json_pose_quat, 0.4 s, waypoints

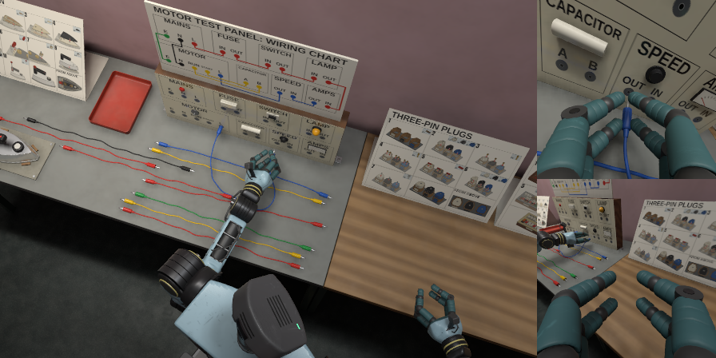R 448 -286 210, 55 78 -29, 82 -58 0, 22, tips 18 -19 131, 19 19 131, -19 20 131, -19 -19 131. L 563 338 61, 93 27 -25, 35 -84 41, 3, tips 19 9 131, 19 -9 131, -19 -12 132, -19 12 132. Base. Camera -62 -97 1682, 32 22 -92, 61 -79 2
{"right": {"position": [0.448, -0.286, 0.210], "rotation": [0.275, -0.714, -0.369, -0.527], "gripper": 0.022, "thumb": [0.018, -0.019, 0.131], "index": [0.019, 0.019, 0.131], "middle": [-0.019, 0.020, 0.131], "ring": [-0.019, -0.019, 0.131]}, "left": {"position": [0.563, 0.338, 0.061], "rotation": [0.046, 0.739, 0.277, 0.612], "gripper": 0.003, "thumb": [0.019, 0.009, 0.131], "index": [0.019, -0.009, 0.131], "middle": [-0.019, -0.012, 0.132], "ring": [-0.019, 0.012, 0.132]}, "base": [0.000, 0.000, 0.000]}

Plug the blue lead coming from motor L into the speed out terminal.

{"right": {"rotation": [0.276, -0.714, -0.369, -0.527], "gripper": 0.023}, "left": {"position": [0.566, 0.339, 0.059], "rotation": [0.045, 0.740, 0.278, 0.611], "gripper": 0.002, "middle": [-0.019, 0.005, 0.124], "ring": [-0.019, -0.008, 0.123]}}
